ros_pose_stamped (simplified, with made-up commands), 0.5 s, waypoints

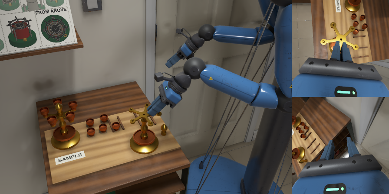R 372 -200 158, 71 4 -71, -16 -96 -21, 42. L 434 197 176, 63 12 -77, 19 -98 0, 9. Base. Camera 391 1034 845, 6 -81 -59, -100 -8 0
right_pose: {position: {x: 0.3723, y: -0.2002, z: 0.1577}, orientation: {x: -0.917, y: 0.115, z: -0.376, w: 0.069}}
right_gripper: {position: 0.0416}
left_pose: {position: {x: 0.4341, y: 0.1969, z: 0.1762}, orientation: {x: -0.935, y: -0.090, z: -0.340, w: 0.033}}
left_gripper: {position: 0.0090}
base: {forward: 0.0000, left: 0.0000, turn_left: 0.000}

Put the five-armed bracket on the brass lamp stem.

right_pose: {position: {x: 0.3722, y: -0.2003, z: 0.1577}, orientation: {x: -0.917, y: 0.115, z: -0.377, w: 0.069}}
left_pose: {position: {x: 0.4344, y: 0.1962, z: 0.1565}, orientation: {x: -0.935, y: -0.090, z: -0.341, w: 0.032}}
left_gripper: {position: 0.0001}
base: {forward: 0.0000, left: 0.0001, turn_left: 0.000}
